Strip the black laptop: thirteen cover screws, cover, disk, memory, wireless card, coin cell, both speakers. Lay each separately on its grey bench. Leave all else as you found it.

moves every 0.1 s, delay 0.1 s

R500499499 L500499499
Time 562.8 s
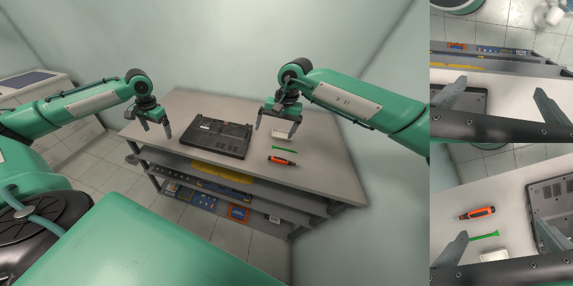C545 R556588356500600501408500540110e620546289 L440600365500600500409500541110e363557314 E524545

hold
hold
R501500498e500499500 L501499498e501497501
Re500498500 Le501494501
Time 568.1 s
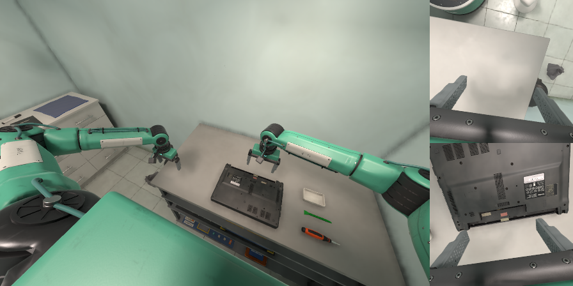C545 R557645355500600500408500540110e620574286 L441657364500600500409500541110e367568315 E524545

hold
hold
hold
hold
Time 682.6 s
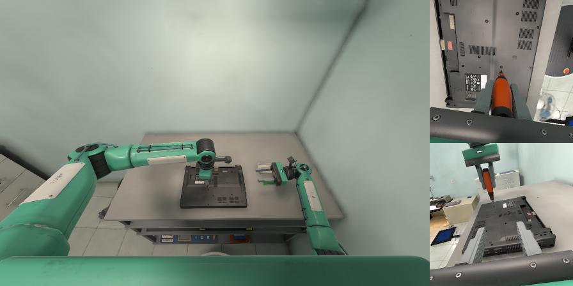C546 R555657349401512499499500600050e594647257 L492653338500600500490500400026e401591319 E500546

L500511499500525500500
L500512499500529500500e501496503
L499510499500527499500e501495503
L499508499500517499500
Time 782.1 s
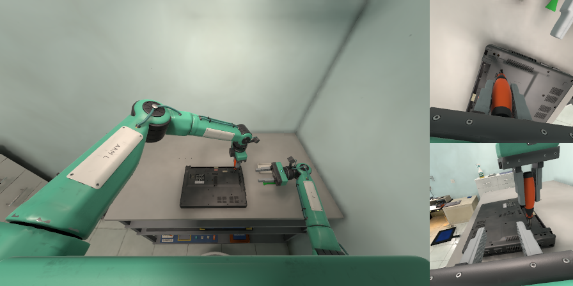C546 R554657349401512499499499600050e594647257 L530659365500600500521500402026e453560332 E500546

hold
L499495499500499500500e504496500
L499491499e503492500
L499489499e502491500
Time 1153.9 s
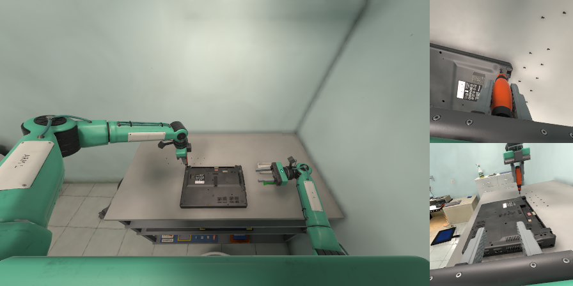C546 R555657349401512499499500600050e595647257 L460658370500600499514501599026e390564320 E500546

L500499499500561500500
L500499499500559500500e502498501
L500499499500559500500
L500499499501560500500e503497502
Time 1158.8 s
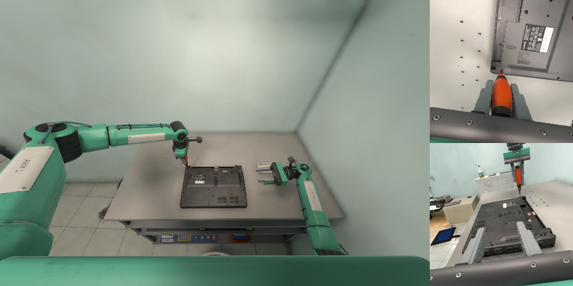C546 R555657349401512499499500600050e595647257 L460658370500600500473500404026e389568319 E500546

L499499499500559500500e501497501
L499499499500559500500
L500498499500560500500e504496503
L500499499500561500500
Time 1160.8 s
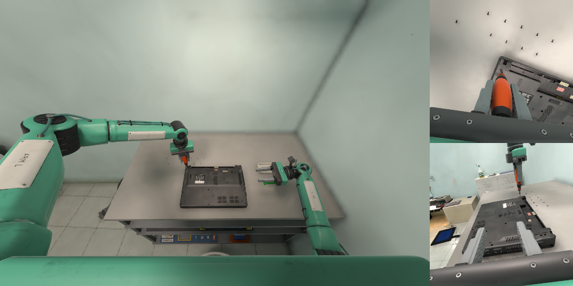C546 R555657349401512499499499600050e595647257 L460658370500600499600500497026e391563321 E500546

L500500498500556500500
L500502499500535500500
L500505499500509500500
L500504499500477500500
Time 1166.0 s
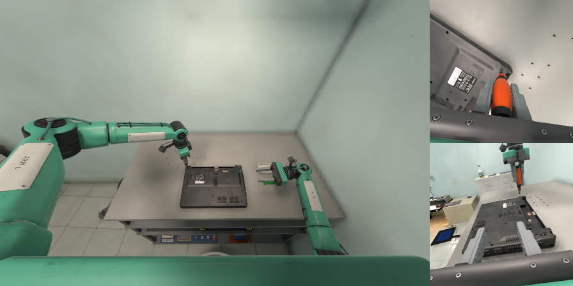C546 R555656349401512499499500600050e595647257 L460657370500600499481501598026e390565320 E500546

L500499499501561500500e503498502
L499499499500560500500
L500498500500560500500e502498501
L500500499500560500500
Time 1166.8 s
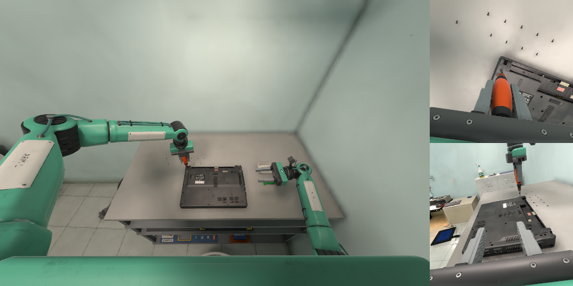C546 R555657349401512499499499600050e595647257 L460658370500600500600500497026e391563321 E500546

L500500499500556500500e502499501
L500502499500535500500
L500504499500509499500
L500504499500478499500
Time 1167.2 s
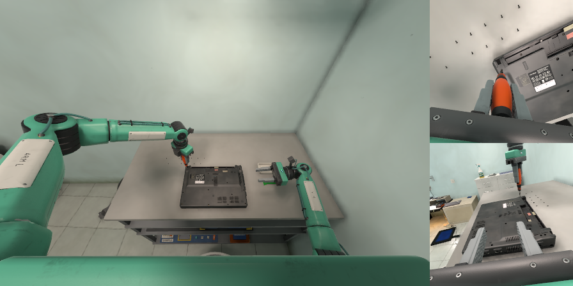C546 R555657349401512499499499600050e595647257 L460658370499600500578500438026e391563321 E500546

L500504499500453500500e501503500
L499504499500441500500e501503500
L499504499500438500500e501505500
L499504498500438500500e501506500
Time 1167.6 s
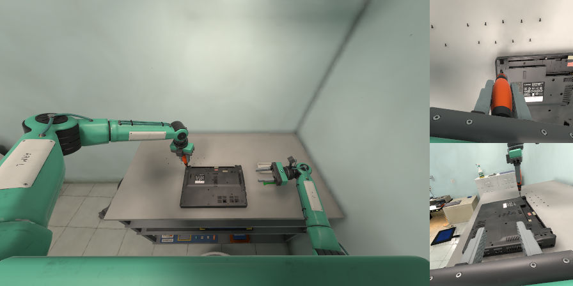C546 R555657349401512499499499600050e595647258 L459658371500600499600500500026e391564321 E500546

L500504498501439500500e501506500
L500504498501439500500e501506500
L500504499500438499500e501506500
L499504499500439499500e501506500
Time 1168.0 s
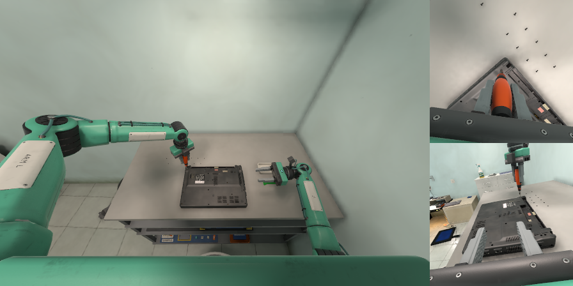C546 R555657349401512499499499600050e595647258 L460658371499600500563501578026e391564321 E500546

L500504499500438499500e500508499
L500504499501438500500e500507499
L500504499501439500500e500507499
L500504499501439499500e501506500
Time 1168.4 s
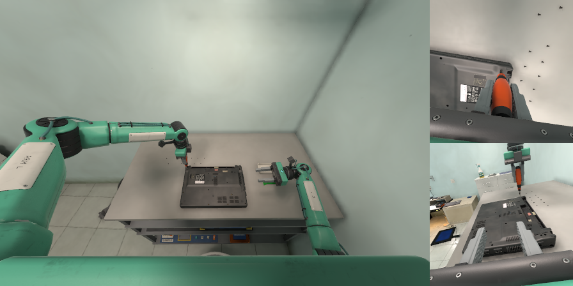C546 R555657349401512499499499600050e595647258 L460658370499600499479501598026e391566321 E500546

L500504499501438499500e498506498
L500504499501438499500e501507500
L500504499501438499500e501507500
L500504499501439499500e500507499
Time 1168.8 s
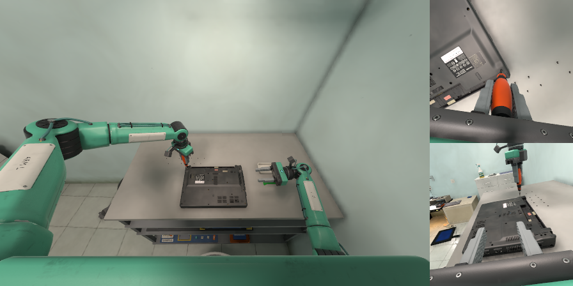C546 R555657349401512499499499600050e595647258 L460658370499600499410500544026e390567320 E500546

L500504499501438499500e500508499
L499504500501438499500e500508499
L499504500501439499500e500508499
L499504500501439500500e499508498
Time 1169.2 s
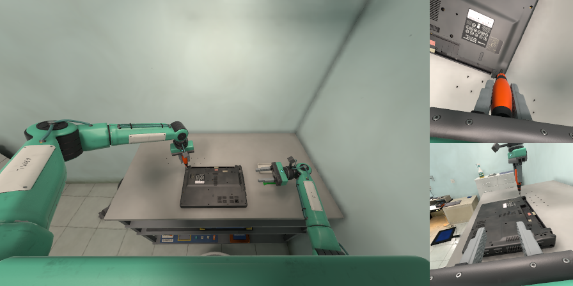C546 R555657349401512499499499600050e595647258 L460658370500600499409499458026e390569320 E500546

L499504499501438500500e499508498
L499504499501438500500e499507498
L499504499501439500500e501508499
L499504499501438500500e501509499
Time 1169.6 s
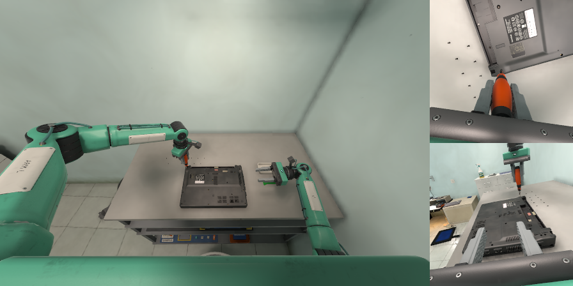C546 R555657349401512499499499600050e595647258 L460658370500600499476499403026e389571319 E500546

L499504499501442499500e500507499
L499501499500463499500
L499498499500485500500
L500497499
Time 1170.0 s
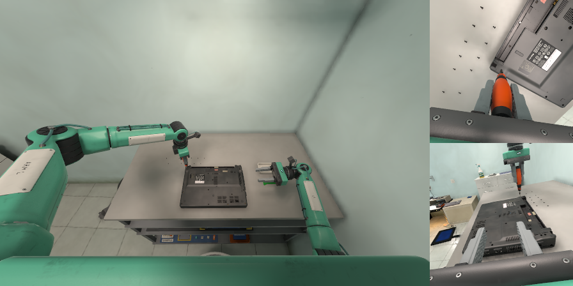C546 R555657349401512499499500600050e595647257 L460658370500600499540499408026e389571318 E500546

L500497499
hold
hold
L500499499500525500500
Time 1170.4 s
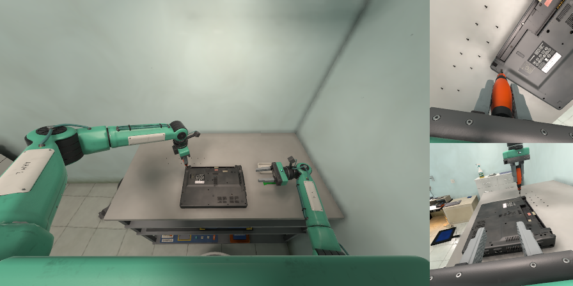C546 R555656349401512499499500600050e595647257 L460657370500600500541500409026e388571318 E500546

L500499499500550500500e503498502
L500499499500559500500
L500499499500560500500e502495502
L500499498500559500500
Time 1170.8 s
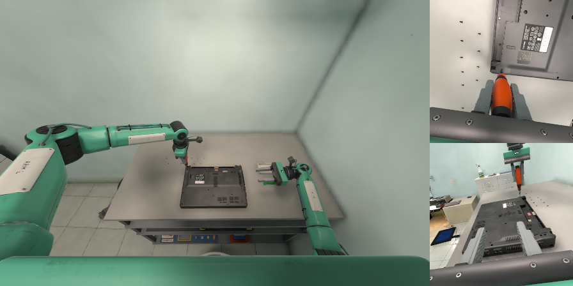C546 R555657349401512499499499600050e595647257 L460658370500600500473500404026e389570318 E500546

L500499499500559500500e501496501
L499499499500560500500
L500499499500561500500e503497502
L500499499500560500500
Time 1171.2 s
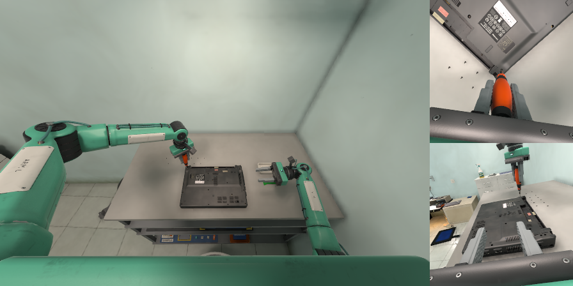C546 R555657349401512499499500600050e595647257 L460657370500600500408500460026e389568319 E500546

L500499499500560500500e504496503
L499499499500560500500
L499498499500560500500e504497503
L499499499500560500500
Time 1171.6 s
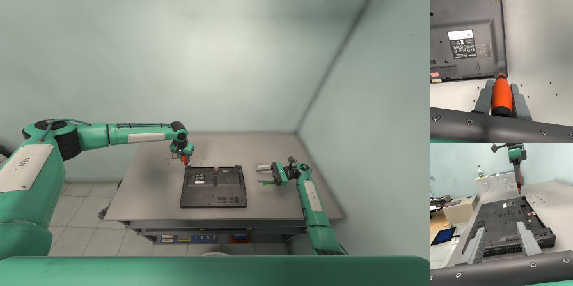C546 R555657349401512499499500600050e595647257 L460657370500600500412500547026e389566319 E500546

L500499499500560500500e503498502
L500500499500560500500
L500499499500560500500e503497502
L500499499500560500500
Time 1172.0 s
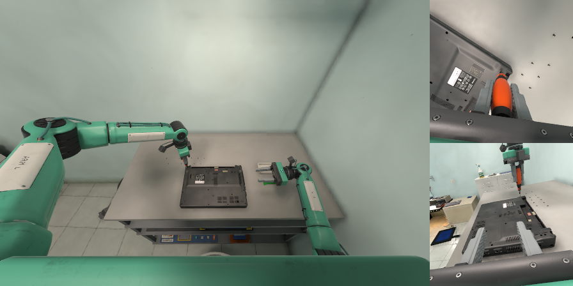C546 R555656349401512499499500600050e595647257 L460657370500600499481501598026e390565320 E500546

L500498499501561500500e503497502
L499499499501561500500
L499498499500560500500
L500499499500560500500e503498502
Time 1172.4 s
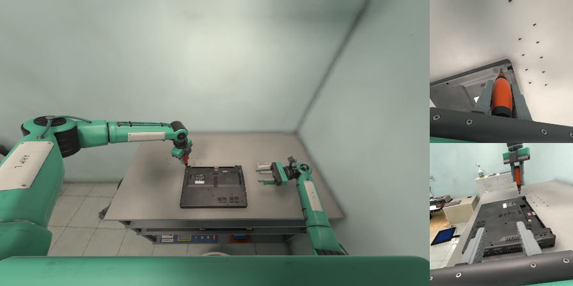C546 R555657349401512499499499600050e595647257 L460658370500600500565500576026e390565320 E500546

L500499499500560500500
L500499499500561500500e503498502
L500499499500560500500
L500499499500560500500e502499501
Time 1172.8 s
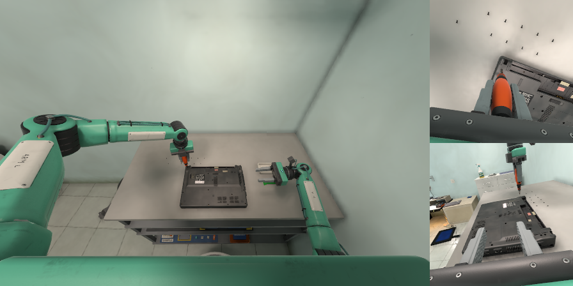C546 R555656349401512499499500600050e595647257 L460657370500600500600500497026e391563320 E500546

L500499499500556500500
L500502499500535500500
L500505499500509499500
L500504499500478499500e504503502
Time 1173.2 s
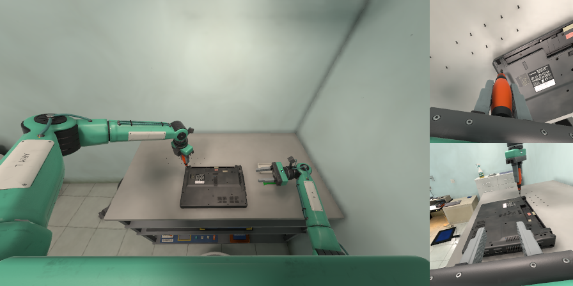C546 R555657349401512499499499600050e595647257 L460658370499600500578500438026e391564321 E500546

L500504499500453500500e503504501
L500504498500441500500e501505500
L499504498500438500500e499505499
L499504498500439500500e501506500
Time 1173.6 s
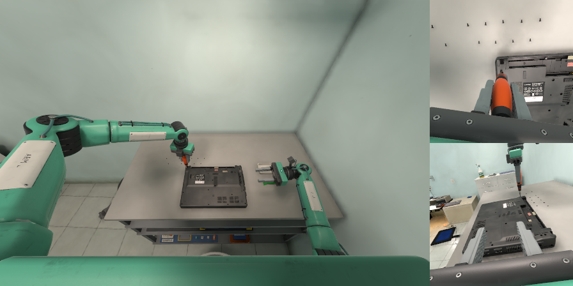C546 R555657349401512499499499600050e595647258 L460658371500600500600500500026e391564321 E500546

L500504498500439500500e500506499
L500504498500438500500e500506499
L500504498500438499500e501507500
L500504499500438499500e501506500
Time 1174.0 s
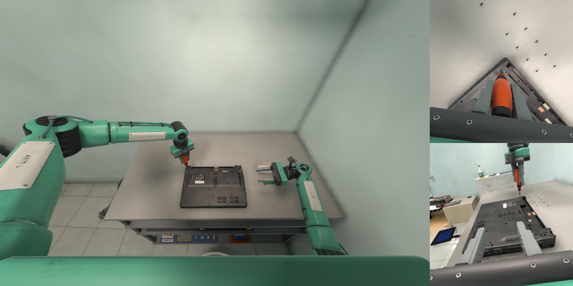C546 R555657349401512499499499600050e595647258 L460658371499600500563501578026e390565321 E500546

L500504499500438499500e501506500
L500504499501438500500e500506499
L500504499501439500500e500507499
L500504499501439499500e501507500
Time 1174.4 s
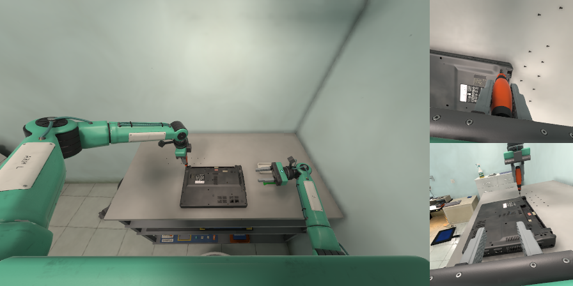C546 R555657349401512499499499600050e595647258 L460658370499600499478500598026e390566320 E500546

L500504499501439499500e500508499
L500504499501439499500e500507499
L500504499501438499500e500507499
L500504499501438499500e501507500
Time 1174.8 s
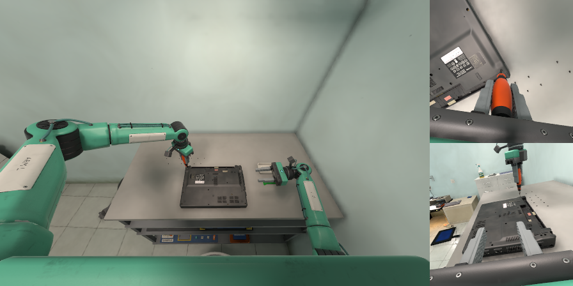C546 R555657349401512499499499600050e595647258 L460658370499600499411500545026e390568320 E500546

L500504499501438499500e500508499
L500504500501438499500e499508498
L500504500501438499500e499508498
L499504500501439499500e499509498
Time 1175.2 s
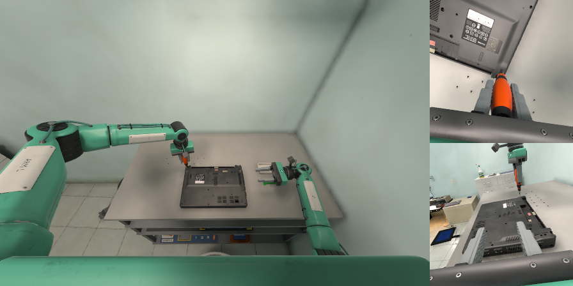C546 R555657349401512499499499600050e595647258 L460658370499600499409499458026e390569320 E500546

L499504499501439499500e499509498
L499504499501439500500e499507498
L500504499500438500500e501507499
L500504499500438500500e501507499
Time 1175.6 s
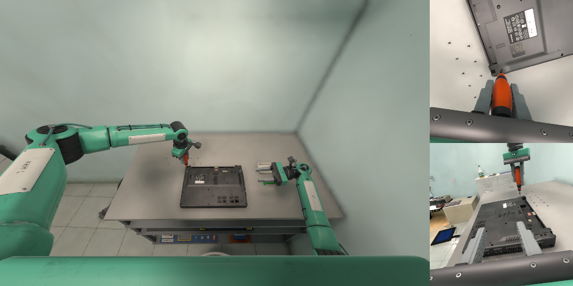C546 R555657349401512499499499600050e595647258 L460658370500600500476500403026e389571319 E500546

L499504499501443500500e501508499
L499502499501464500500e500505499
L499500499501486499500
hold
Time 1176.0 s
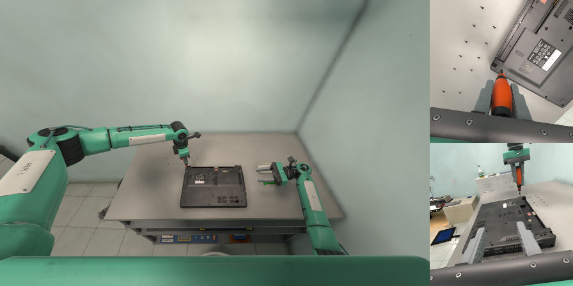C546 R555657349401512499499499600050e595647258 L460658370500600500540500408026e388572318 E500546

L500499499500499500500
L500495499
L500491499
L500489499
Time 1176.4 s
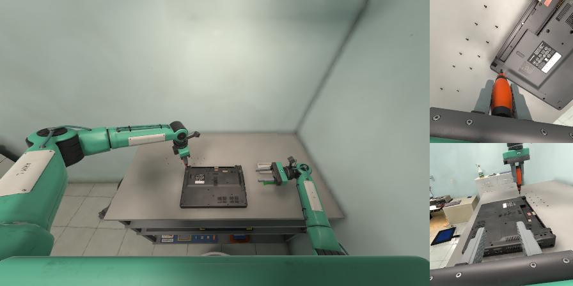C546 R555657349401512499499500600050e595647257 L460657370500600500541500409026e388572318 E500546

L500489499
L499491499
L499493498
L500495498
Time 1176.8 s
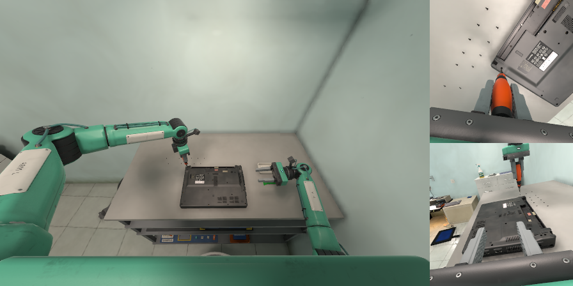C546 R555657349401512499499499600050e595647257 L460653370500600500541500409026e387570318 E500546

hold
hold
hold
L496499501502510501500
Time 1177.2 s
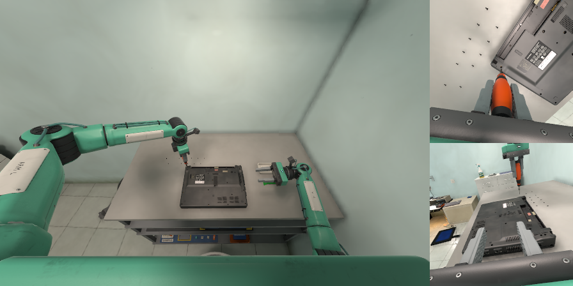C546 R555657349401512499499500600050e595647257 L460652370500600500541500409026e387570317 E500546

L492498504504523502500
L487498506506536503500e493492497
L484499508508547504500e491490496
L482499509509551506500e489492494
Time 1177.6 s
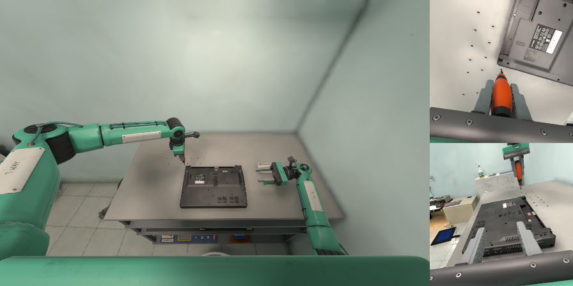C546 R555657349401512499499500600050e595647257 L455652373498600509492509401026e384567316 E500546

L480500509509552507500e487493492
L480500509509553509500e487491492
L480500510508552511500e490491494
L481501510508551513500e492492495
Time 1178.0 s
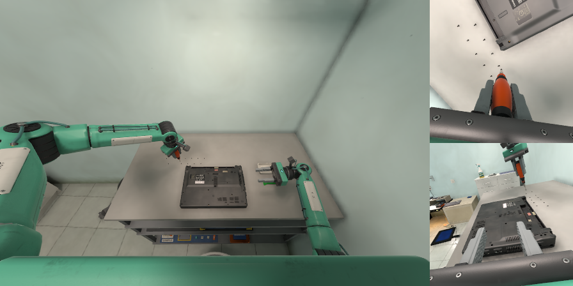C546 R555657349401512499499499600050e595647257 L447653377498597524424514437026e379563313 E500546

L480501510509551515500e491491494
L480503509509551517500e493491495
L480506510509549517500e493492495
L481517511508547518500e499500499
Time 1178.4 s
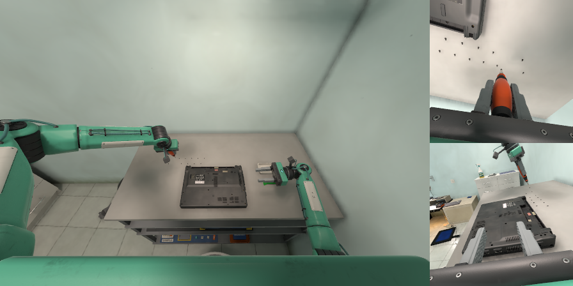C546 R555657349401512499499499600050e595647257 L438655382499593538400495508026e375559310 E500546

Re499501502 L482526511508543520500e503505502
L486524509507534517500e504505503
L490519505505524511500e504505503
L495511502502513506500e503503502
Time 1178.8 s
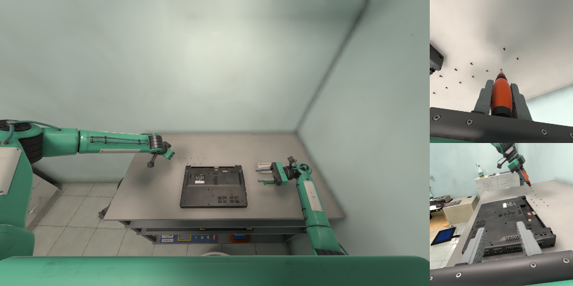C546 R555656349401512499499500600050e595647257 L431665386500588547421471554026e375561310 E500546

L499506498e503504502
L500503496e503504502
L500502496
L500501496
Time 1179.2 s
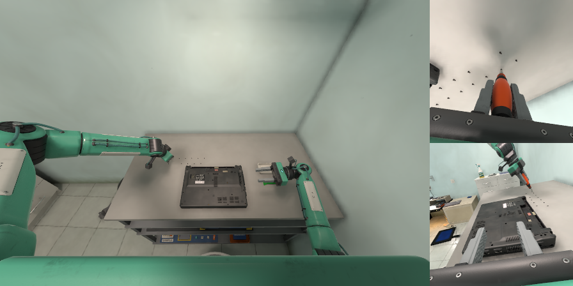C546 R555657349401512499499499600050e595647257 L431668386500588547424469557026e375562310 E500546

L500501496
L500500496500500500500
L501499495
L501494494
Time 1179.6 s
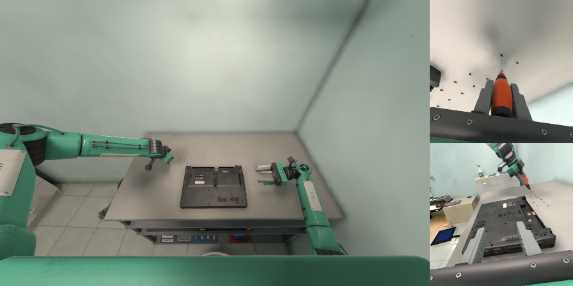C546 R555657349401512499499500600050e595647257 L431668384500588547424469557026e375563310 E500546

L500489493
L500484495
L500481496
L500480498
